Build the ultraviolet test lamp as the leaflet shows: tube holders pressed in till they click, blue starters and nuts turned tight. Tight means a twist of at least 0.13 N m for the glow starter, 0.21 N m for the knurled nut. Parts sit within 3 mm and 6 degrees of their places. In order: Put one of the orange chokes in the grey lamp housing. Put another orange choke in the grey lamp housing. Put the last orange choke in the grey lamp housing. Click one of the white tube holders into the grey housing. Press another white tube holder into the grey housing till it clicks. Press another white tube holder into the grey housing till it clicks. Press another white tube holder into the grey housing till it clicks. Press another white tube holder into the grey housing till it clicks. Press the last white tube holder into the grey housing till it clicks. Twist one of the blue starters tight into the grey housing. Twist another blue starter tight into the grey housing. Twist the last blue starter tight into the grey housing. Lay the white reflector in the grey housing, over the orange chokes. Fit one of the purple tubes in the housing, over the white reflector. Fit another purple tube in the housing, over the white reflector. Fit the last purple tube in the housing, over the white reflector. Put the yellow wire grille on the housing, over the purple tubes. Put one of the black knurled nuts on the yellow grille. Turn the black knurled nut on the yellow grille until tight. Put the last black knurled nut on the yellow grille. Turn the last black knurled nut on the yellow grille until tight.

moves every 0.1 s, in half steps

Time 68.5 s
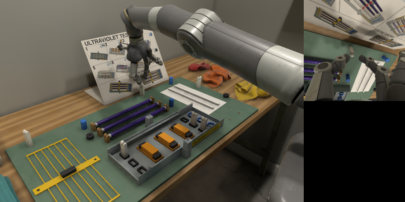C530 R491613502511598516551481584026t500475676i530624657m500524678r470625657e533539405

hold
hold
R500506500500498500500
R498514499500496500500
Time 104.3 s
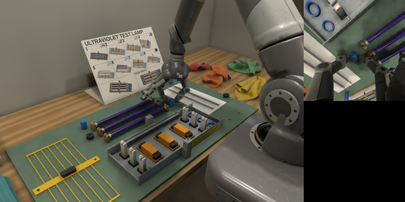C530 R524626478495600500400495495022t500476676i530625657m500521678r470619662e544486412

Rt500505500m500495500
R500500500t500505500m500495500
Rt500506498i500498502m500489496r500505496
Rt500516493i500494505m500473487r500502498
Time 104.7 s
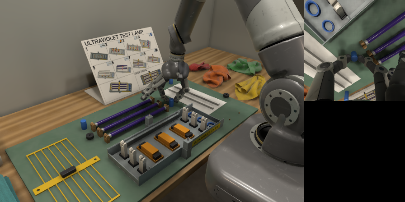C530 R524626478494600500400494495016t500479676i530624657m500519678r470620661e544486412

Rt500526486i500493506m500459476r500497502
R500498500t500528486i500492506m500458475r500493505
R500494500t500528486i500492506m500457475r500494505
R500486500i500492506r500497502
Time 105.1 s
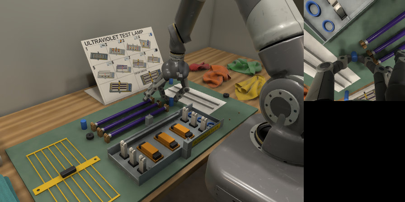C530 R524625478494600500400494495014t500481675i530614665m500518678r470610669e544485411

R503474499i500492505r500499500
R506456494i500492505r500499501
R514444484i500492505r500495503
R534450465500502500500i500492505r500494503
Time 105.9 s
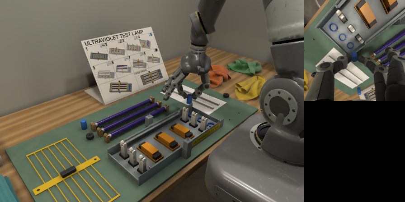C530 R542612458494600501400494501014t500481675i530596676m500518678r470601674e556471394

R569516427498506499500r500497501
R548528449
R527536472
R511534487r500496501
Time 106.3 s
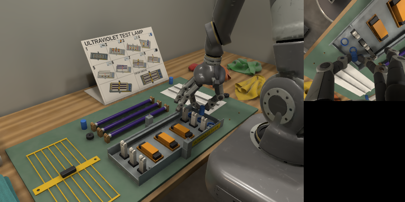C530 R551618449494600500400494503014t500481675i530595676m500518678r470598675e560468391

R503524497e488510517
R500512500500502500500
hold
hold
hold
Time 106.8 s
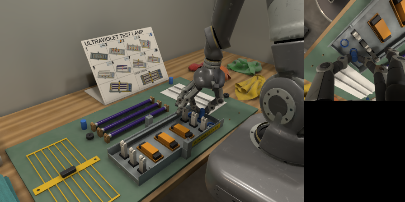C530 R552621448494600500400494504014t500481675i530595676m500518678r470595676e559470394

hold
R500504500
R500508500
R500514500
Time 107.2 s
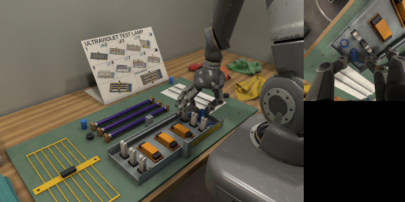C530 R552622449494600500400494504014t500481675i530595676m500518678r470595676e559470394

R500518500
R500516500
R500510500
R500506500
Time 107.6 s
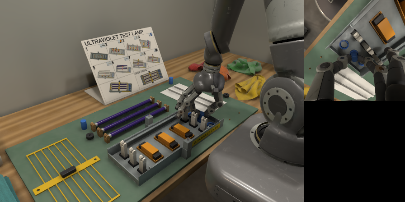C530 R552625448494600500400494504014t500481675i530595676m500518677r470595676e558472397

hold
hold
R499504502500512500500
R499504502501528503500
R501504503504544512500
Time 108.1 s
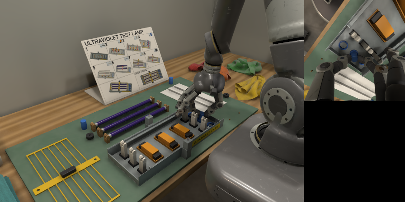C530 R552625448494600501401494511014t500481675i530595676m500518677r470595676e558472397

R502506501505554521500
R502506501505558517500
R499506502502560505500
R497506503502558501500
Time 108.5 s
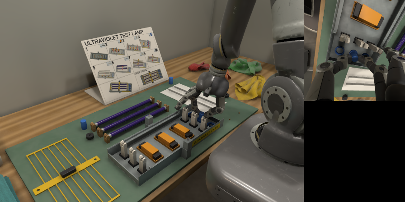C530 R552626448486599509418483554014t500482674i530595676m500519678r470595676e562470395

R499506504502558501500
R499506504500560500500
R499506504500560500500t500525488r500500501
R499506504502560501500
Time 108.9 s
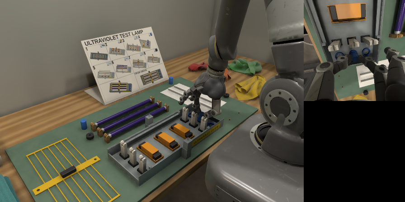C530 R552626448492599514449483585014t500482674i530595676m500519678r470595676e555470393

R501506504500558500500
R500504506492554499500
R499504508484552496500
R502502507484554496500m500456473
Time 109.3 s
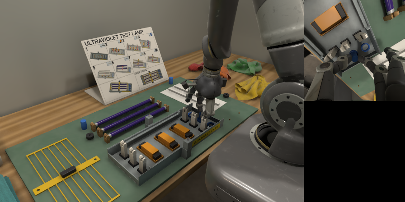C530 R551626448498599510489489599014t500481674i530595676m500518678r470595677e543473391

R502502505490556499500
R503502503496550501500
R503502503498540499500t500527487m500457475
R503502503500528500500
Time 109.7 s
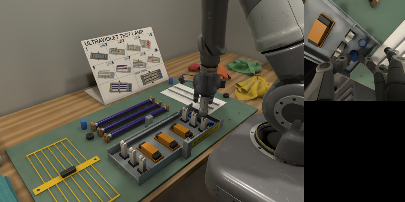C530 R552626448501600506521494598014t500480675i530595676m500517677r470595677e535476390

R501502503
hold
hold
R501502503501500498500t500520492m500469485
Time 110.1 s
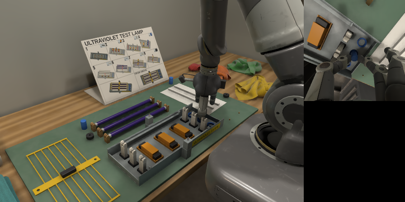C530 R552626448501600506529494596014t500480675i530595676m500517677r470595677e535476390

R501502503501496498500t500506498m500490497
R501500503t500499500m500501500
R501498503500500500500t500498500m500502500
R499488502t500497500m500503500
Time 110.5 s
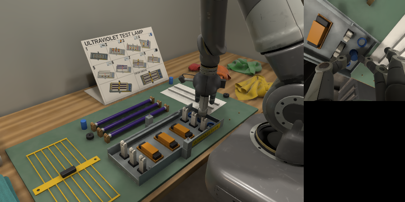C530 R552625448502600506527494596018t500478675i530595676m500519678r470595677e535476390

R499476504500498500500
R498462512500490500500t500499499
R492456527500478500500t500497500i500507497m500504500r500507496
R485462554500458500500t500496500i500517491m500506500r500517491
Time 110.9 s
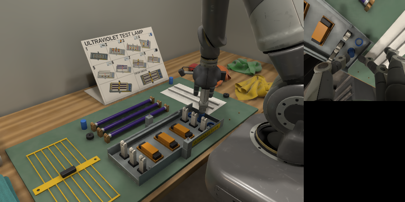C530 R551619451501600506521494598022t500476675i530595676m500521678r470595677e537473386

R478474579498438499500t500496500i500517490r500519489
R474488603498420499500t500497500i500514490r500516490
R470498614500410500500i500512491m500502500r500510493
R468500618500406500500i500511491r500508494
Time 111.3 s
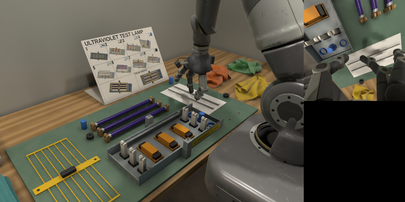C530 R545614473498600505460495592032t500472675i530616664m500527678r470617664e540478398

R468500618499404502500t500499500i500508493r500506495
R468500620501404503500r500505495
R468500620501406503500i500503498
R468500612501412503500r500504497
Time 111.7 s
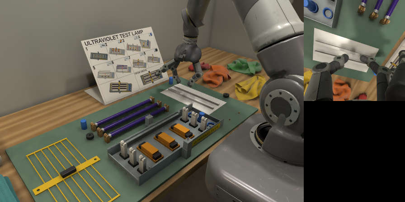C530 R539614496496600502413495549033t500471675i530624657m500527678r470621660e545490417

R470502606501418503500r500503497
R474502595504426501500r500504496e511574564
R477502583504434501500
R477502577501438503500
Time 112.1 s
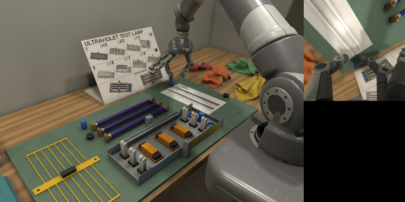C530 R533614518495600499401495489034t500471675i530625657m500527678r470624658e548507431

R481508570502446501500
R484516562502454501500
R486516546502464501500
R491516524502480501500
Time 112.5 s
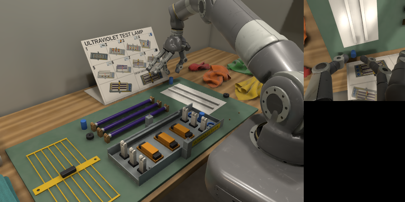C530 R528617534496600496414494449034t500471675i530625657m500527678r470625657e550527441

R497512509502492501500
hold
R499500502
hold
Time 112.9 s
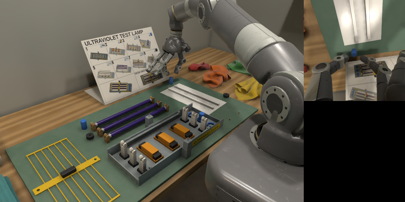C530 R528619535496600497416494446034t500471675i530625657m500527678r470625657e550530442

hold
hold
R498506499
R497516501
R497528501
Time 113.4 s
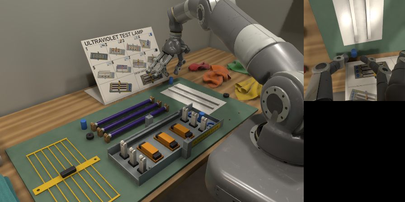C530 R528621535496600497416495446034t500471675i530625657m500527678r470625657e550531443

R498534499t500503500m500496500
R498528499
R500516500t500504500m500496500
R500506500t500503500m500496500
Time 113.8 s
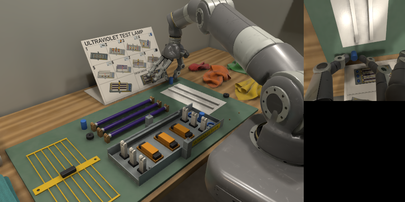C530 R527626535496600497416495446026t500474675i530625657m500524678r470625657e550534443

Rt500503501m500496501
Rt500503501m500496501
Rt500504500m500495500
Rt500505500m500494499
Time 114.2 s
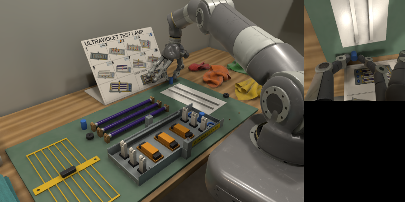C530 R527626535496600497416495446019t500477676i530625657m500519679r470625657e550534443

Rt500501500m500498499
Rt500511496i500498502m500481492r500496503
Rt500522490i500494505m500466482r500493506
R500498500t500529485i500492507m500457474r500492506
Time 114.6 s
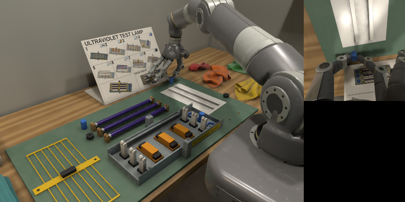C530 R527626535496600497416495446015t500479675i530621660m500517677r470620661e550534443

R500490500i500492506m500458476r500492506
R500480500i500492506m500458476r500492506
R501464498t500527487i500492506r500492505
R501446496i500492505r500492505
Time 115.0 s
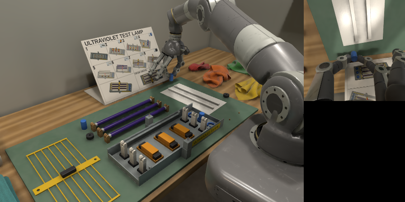C530 R527620535495600497416495446014t500480675i530612668m500517677r470610668e550531443

R504440482500502500500i500492505r500492505
R508446460500504500500i500494504r500492504
R511462440500506500500i500493504r500492504
R514480424500508500500i500495503r500493504
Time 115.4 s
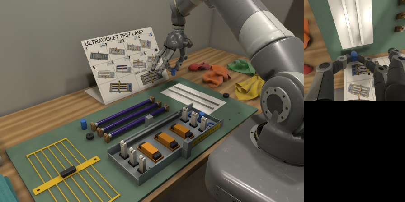C530 R529611527495600498415495448014t500480675i530604672m500517677r470601672e550513436

R518492415498508499500
R519496405498508499500i500498501r500496503e502414441
R520498397498510499500e501418437
R523500389498512499500e507424434
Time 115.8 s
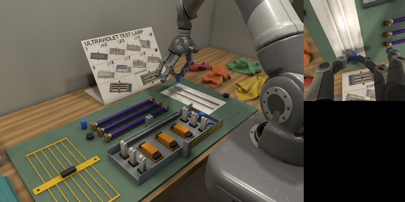C530 R534610504495600499411495455014t500480675i530600675m500517677r470596676e551493422

R524500385497510501500e512430432
R525500384497510501500
R525500382496512499500i500499500r500499500
R525502384496512499500
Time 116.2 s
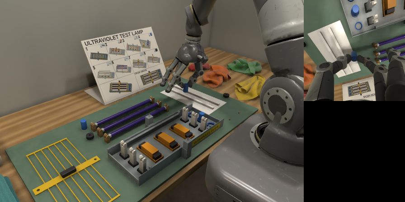C530 R539610478494600499407494463014t500480675i530599675m500517677r470595676e554478406

R523504389498510499500i500498501
R519514407498508499500i500497501
R515526429498506499500
R509538458496504499500
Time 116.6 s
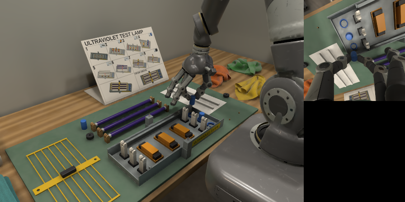C530 R543614459494600499405494469014t500480675i530596676m500517677r470595676e558471395

R503544480
R500538494
R501526498500500500500
R502512501
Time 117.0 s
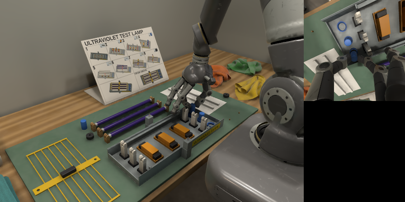C530 R543621457495600498405494469014t500480675i530595676m500517677r470595676e556473399

hold
hold
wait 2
R498504499
R498508499
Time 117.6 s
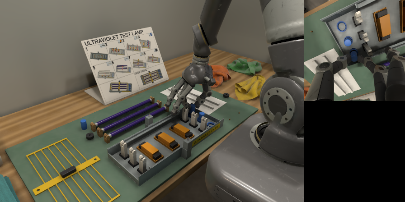C530 R543622457495600498405494469014t500480675i530595676m500517677r470595676e556474400

R499514502
R499518502
R500516500
R500510500
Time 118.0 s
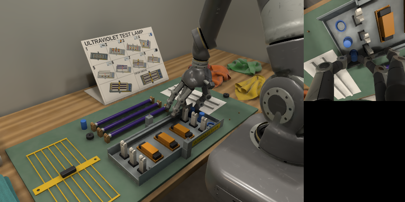C530 R543625457495600498405494469014t500480675i530595676m500517677r470595676e556475402

hold
hold
R499504502497510508500
R501504503497522514500
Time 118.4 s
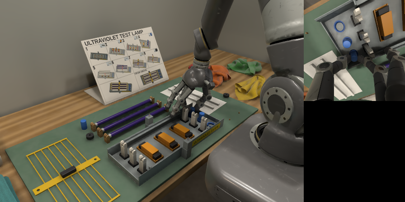C530 R543625458491600498404491475014t500480675i530595676m500517677r470595676e557475403

R501506503498534518500
R502506501497542520500
R499506502498546512500
R497506501499546502500i500499500m500456474
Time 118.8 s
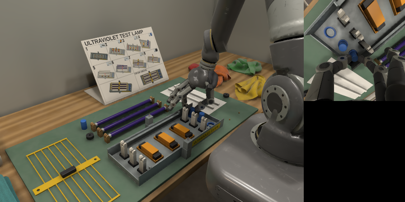C530 R544625457481598501402481506014t500481674i530595676m500518678r470595676e563475404

R496504501501538498500
R497504501501528498500t500519492m500465482
R497502503500516500500t500507498i500501500m500487496
R497498503500500500500t500499500m500501500
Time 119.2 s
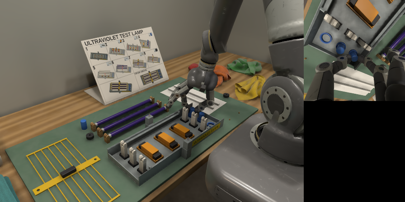C530 R544625457483598504404483523015t500480674i530595676m500518679r470595676e560474402

R497496501499480502500t500498500m500502500e503502503
R497496501501460504500t500498499m500503499
R499498502500440506500t500499499
R499500502499426508500t500500499m500502500
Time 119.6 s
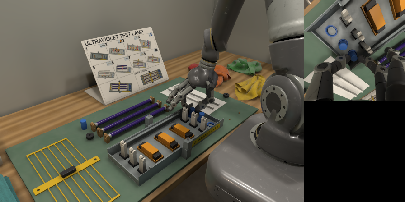C530 R543625457480598497403480487021t500477674i530596676m500521678r470595676e563475404

R499504504499434508500
R501508503498452506500t500496502i500529481m500496500r500530481
R500508500499476504500m500495500
R500504500499494502500t500496502m500495500r500523484
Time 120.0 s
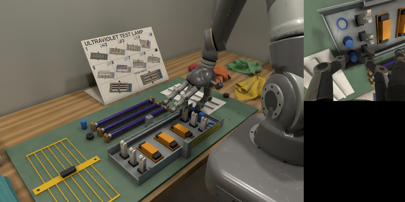C530 R543626458478597490412476459022t500474675i530620661m500519678r470621661e568478409

Rt500499501m500499500
Rt500507498i500499500m500489496r500501499
Rt500517494i500494505m500475488r500496503
Rt500526489i500492506m500461478r500493506
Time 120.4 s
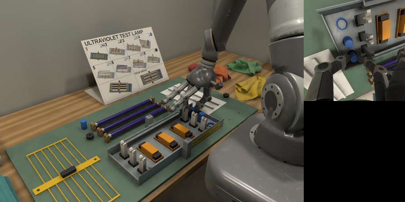C530 R543626458478597490412476459016t500477675i530620661m500516677r470619662e568478409

Rt500526488i500492506m500459475r500492507
Rt500527488i500492506m500458475r500493505
Rt500526488i500492505r500494504
Ri500492505r500495503
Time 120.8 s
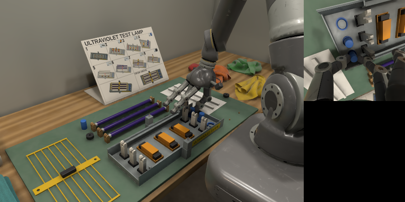C530 R543626458478597490412476459015t500478674i530610668m500516677r470610669e568478409

Ri500492505r500494504
Ri500492505r500493504
Ri500492504
R502498501501508498500i500491504r500496502
